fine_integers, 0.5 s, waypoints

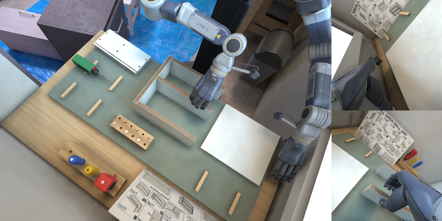R 474 149 170, 0 0 -100, 100 1 0, 33, tips 15 23 124, 21 71 125, 4 71 125, -13 72 121, -28 74 109. L 463 538 62, 0 27 -96, -100 -3 -1, 96, tips 15 36 106, 21 -130 107, 4 -131 109, -13 -131 105, -31 -125 83. Base. Camera 831 146 840, -33 -14 -93, -55 83 7
47385,14860,17039,-22086,-22305,67,3330,1532,2250,12442,2106,7107,12508,364,7053,12543,-1290,7165,12145,-2759,7375,10927,46349,53841,6229,-21050,20435,2781,9600,1516,3621,10594,2095,-12954,10682,351,-13059,10865,-1274,-13103,10460,-3077,-12547,8276,0,0,0

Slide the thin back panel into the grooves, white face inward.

47547,14774,12955,-22096,-22303,62,3350,1542,2218,12447,2093,7072,12460,366,7071,12549,-1293,7159,12149,-2753,7387,10926,46331,53680,2961,-21106,20424,2724,9600,1510,3616,10591,2089,-12962,10674,356,-13070,10858,-1264,-13129,10474,-3085,-12478,8336,0,1,1
